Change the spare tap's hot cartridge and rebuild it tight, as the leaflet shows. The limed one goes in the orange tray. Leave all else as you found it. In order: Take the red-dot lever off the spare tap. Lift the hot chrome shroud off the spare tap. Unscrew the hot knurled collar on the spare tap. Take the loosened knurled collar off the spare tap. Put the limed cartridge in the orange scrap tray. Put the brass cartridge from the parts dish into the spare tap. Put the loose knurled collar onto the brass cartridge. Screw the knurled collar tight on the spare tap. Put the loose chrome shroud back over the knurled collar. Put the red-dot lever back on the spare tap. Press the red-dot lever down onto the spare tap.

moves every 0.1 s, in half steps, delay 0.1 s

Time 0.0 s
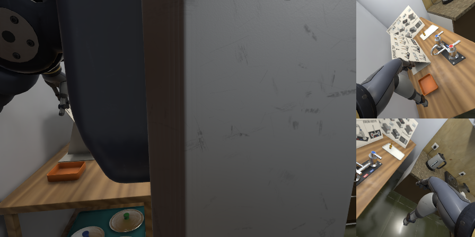C513 R520533460500600500489500599096t515488623i521606624m504606625r487607622l472604602e594513409 L408536424500600500512500401096t515512623i521394624m504394625r487393622l472396602e387535341

hold
R500496500 L500496500
R500484500e500484500 L500484500e500484500
R500468500e500466500 L500468500e499466498
R502452499e500454500 L500454500e500456500
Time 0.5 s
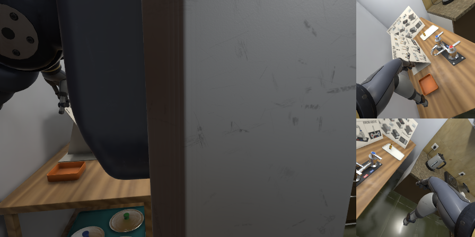C513 R520530460500600500489500599096t515488623i521606624m504606625r487607622l472604602e594512410 L408533424500600500512500401096t515512623i521394624m504394625r487393622l472396602e387534341

R501444497e499450503 L501446497e498452505
R502450499e499454503 L501448497e500454504
R500456500e500458500 L500454500e499456503
R500460500e500460500 L501460502e500460500
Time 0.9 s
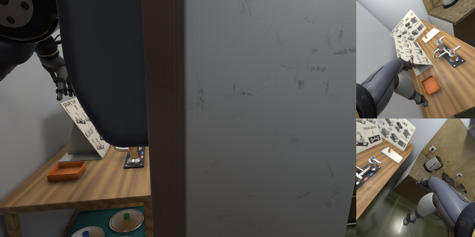C513 R520520460500600500489500599096t515488623i521606624m504606625r487607622l472604602e594502410 L408522424500600500512500401096t515512623i521394624m504394625r487393622l472396602e387524341

R500462500e500460500 L500462500e500460500
R500462500e500462500 L500462500e502462499
R500460500e500460500 L500458500e500460500
R500462500e500460500 L500460500e499460498
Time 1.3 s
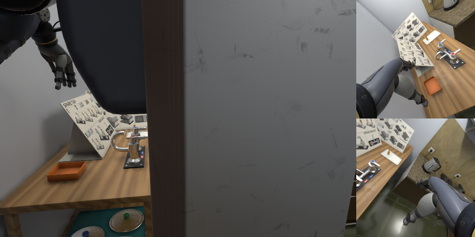C513 R520511460500600500489500599096t515488623i521606624m504606625r487607622l472604602e594493410 L408514424500600500512500401096t515512623i521394624m504394625r487393622l472396602e387515341

R500472500e501466497 L500472500e501464493
R500486500e501480497 L500486500e503480492
hold
hold
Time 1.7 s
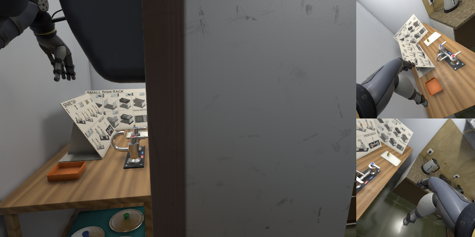C513 R520506460500600500488500599096t515488623i521606624m504606625r487607622l472604602e594486409 L408509424500600500512500401096t515512623i521394624m504394625r487393622l472396602e387508341

L500500500
hold
hold
B500500496
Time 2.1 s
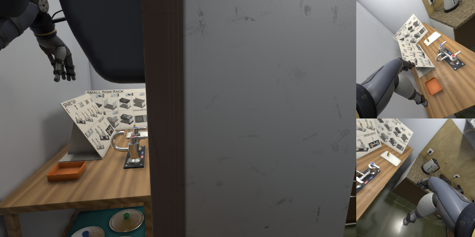C513 R520506460500600500489500599096t515488623i521606624m504606625r487607622l472604602e594487409 L408509424500600500512500401096t515512623i521394624m504394625r487393622l472396602e387509340

B501500489
B502500480
R504500500 B502500471
L503500503 B502500462
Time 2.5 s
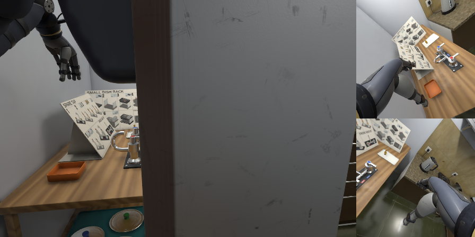C513 R525506460500600500492500600096t515488623i521606624m504606625r487607622l472604602e597486407 L412509429500600500508500400096t515512623i521394624m504394625r487393622l472396602e388509344

L505498502 B503500454
B504500448
R502500499 B505500441
R503500501 B505500435
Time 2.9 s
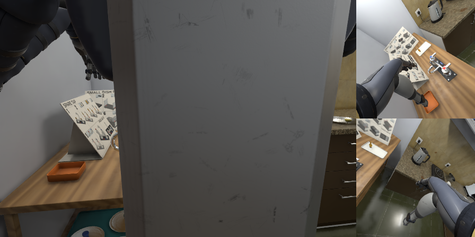C513 R546506458500600500506500600096t515488623i521606624m504606625r487607622l472604602e609486397 L430509443500600500494500400096t515512623i521394624m504394625r487393622l472396602e393509362

L503500501 B505500429
B505500425
B506500421
B506500419
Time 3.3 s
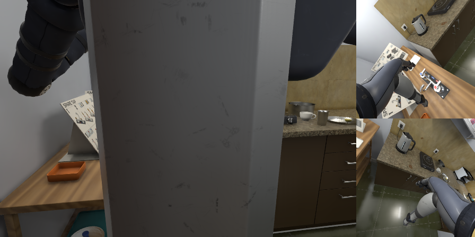C513 R577506450500600500527500596096t515488623i521606624m504606625r487607622l472604602e624486377 L460509460500600500473500404096t515512623i521394624m504394625r487393622l472396602e406509387

R501500497 B506500417
B506499415
B507499415
B507500416
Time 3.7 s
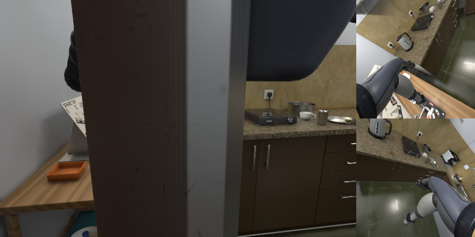C513 R609506432500600500550500587096t515488623i521606624m504606625r487607622l472604602e637486350 L498509470500600500450500413096t515512623i521394624m504394625r487393622l472396602e427509413

B506500418
B506500420
B506500425
B505500429
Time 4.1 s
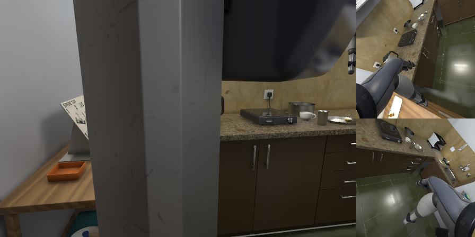C513 R634506408500600500569500572096t515488623i521606624m504606625r487607622l472604602e642486322 L536509472500600500431500428096t515512623i521394624m504394625r487393622l472396602e454509433

B504500434
R498498501 B504500440
B504500448
B504500455
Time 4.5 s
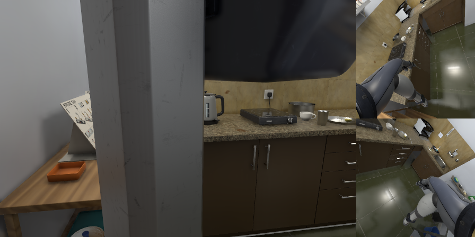C513 R650506385500600500581500558096t515488623i521606624m504606625r487607622l472604602e642486298 L565509466500600500419500442096t515512623i521394624m504394625r487393622l472396602e479509444

L496500502 B503500463
R499500503 B503500471
B502500479
B501500488
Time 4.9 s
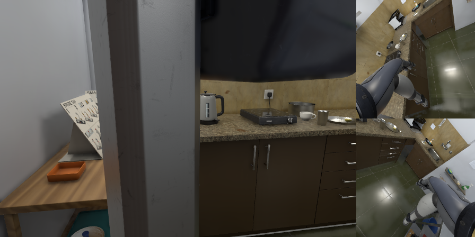C513 R657506372500600500587500549096t515488623i521606624m504606625r487607622l472604602e639486284 L581509461500600500413500451096t515512623i521394624m504394625r487393622l472396602e494509448

R497500503 L496500502
R496498502 B503500505
B508500512
B514500520
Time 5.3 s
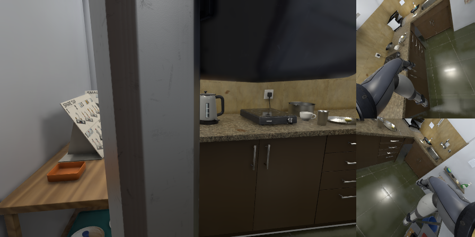C513 R657506371500600500587500549096t515488623i521606624m504606625r487607622l472604602e639486283 L581509461500600500413500451096t515512623i521394624m504394625r487393622l472396602e497509449

B518500526
R505504507 B523501532
L501502502 B528501537
B532501542
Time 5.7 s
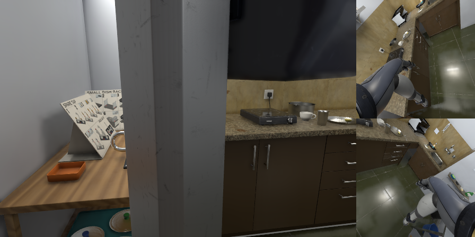C513 R660506388500600500583500556096t515488623i521606624m504606625r487607622l472604602e648486296 L577509470500600500417500444096t515512623i521394624m504394625r487393622l472396602e493509450

L497500503 B535501548
B539502556
B544502561
R500500504 B547503565
